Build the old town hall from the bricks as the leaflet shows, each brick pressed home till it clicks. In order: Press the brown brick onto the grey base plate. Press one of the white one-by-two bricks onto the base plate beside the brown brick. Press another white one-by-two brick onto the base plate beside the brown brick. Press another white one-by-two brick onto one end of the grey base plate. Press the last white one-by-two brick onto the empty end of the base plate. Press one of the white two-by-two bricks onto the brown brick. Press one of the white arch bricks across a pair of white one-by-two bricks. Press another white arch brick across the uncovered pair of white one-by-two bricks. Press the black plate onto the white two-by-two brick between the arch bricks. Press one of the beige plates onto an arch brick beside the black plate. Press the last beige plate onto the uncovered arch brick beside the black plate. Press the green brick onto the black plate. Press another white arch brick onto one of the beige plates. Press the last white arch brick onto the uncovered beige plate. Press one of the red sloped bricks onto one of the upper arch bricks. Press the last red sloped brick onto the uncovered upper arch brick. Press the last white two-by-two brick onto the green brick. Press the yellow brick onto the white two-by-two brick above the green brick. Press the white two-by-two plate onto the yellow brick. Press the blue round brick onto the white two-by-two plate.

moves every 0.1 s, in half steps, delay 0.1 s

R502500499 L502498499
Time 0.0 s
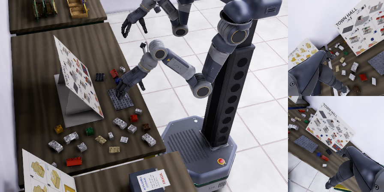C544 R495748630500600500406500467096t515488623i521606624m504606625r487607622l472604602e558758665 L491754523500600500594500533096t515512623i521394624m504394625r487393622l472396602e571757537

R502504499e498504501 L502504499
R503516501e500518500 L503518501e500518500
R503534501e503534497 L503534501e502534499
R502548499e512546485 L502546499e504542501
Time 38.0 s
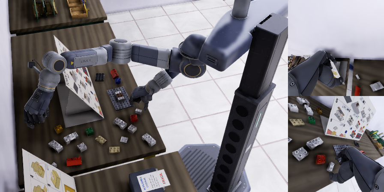C544 R500804547500600500408500538029t515516624i515577625m506544574r490540566l479539559e572756601 L408736463500600500558500582034t515487624i515419625m507457574r490460566l478461559e482705532

R504522499t500503500i500496500e499498496
R502510499t500503500i500496500
R501502502t500503500i500496500 L504498501
Rt500504500i500496500
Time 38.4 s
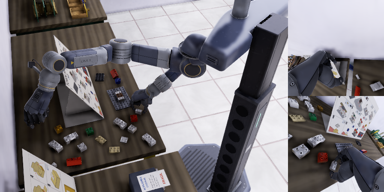C544 R500808547500600500408500538023t515520624i515572625m506544574r490540566l479539559e572756601 L408735463500600500557500582034t515487624i515419625m507457574r490460566l478461559e482705532

Ri500496500
Rt500504500i500496500
Rt500504500i500496500
Ri500496500
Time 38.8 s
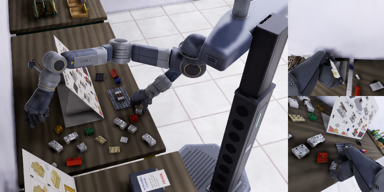C544 R500808547500600500408500538017t515524624i515568626m506544574r490540566l479539559e572756601 L408735463500600500558500582034t515487624i515419625m507457574r490460566l478461559e482705532

hold
Rt500509498i501490497m500500497r500500498l500500498
R502498499t501515496i502484495r500500497 L503500501
R502490499t501516496m500500497l501500497 L503508501
R502480499t501518495i502484495m500500497r500500497 L504524501
R495468504500492500500m500500497r500500497l501501498 L504548501
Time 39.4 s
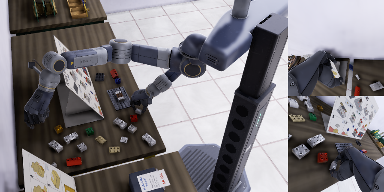C544 R500807547500600500408500538015t515525624i515566625m506544571r490540563l479539557e572756601 L408737463500600500558500582034t515487624i515419625m507457574r490460566l478461559e482707532

R486460509500480500500t502517496m500500497l500500498 L504574499
R474466516500468500500m500500497r500500497l500500498 L502596499e506550504
R464478519500456500500 L503614501e508554504
R459490521500448500500m500500497r500501497l500501498 L504620501501500502500e510562498
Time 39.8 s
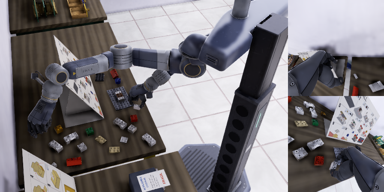C544 R496800549500600500402500520015t515525624i515566625m507544567r490540560l479540554e571753607 L408755463500600500558500582034t515487624i515419625m507457574r490460566l478461559e484717534

R457494522500446500500 L504622501e512562493
R459498521498448501500m500500497l500501498 L504622499e512558485
R463502520498452501500 L502618499
R470508517499460503500m500501498r500501499l500501498 L503602501
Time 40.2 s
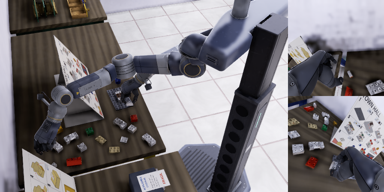C544 R486799554501600500402501481015t515525624i515566625m507544564r490541557l478541552e569749613 L408783463500600500558500582034t515487624i515419625m507457574r490460566l478461559e486730531

R476512515501470502500 L504582501
R487518511501482502500 L504554501
R497516503t501517496r499501499 L504532501
R504510499500498500500 L503512501500500500500
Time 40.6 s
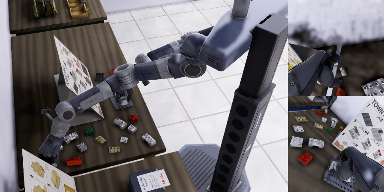C544 R481803557500600500407500463015t515525624i515566625m507545563r490542557l478542551e569748613 L408799463500600500557500582034t515487624i515419625m507457574r490460566l478461559e489737528

R504504501
L504496499
hold
hold
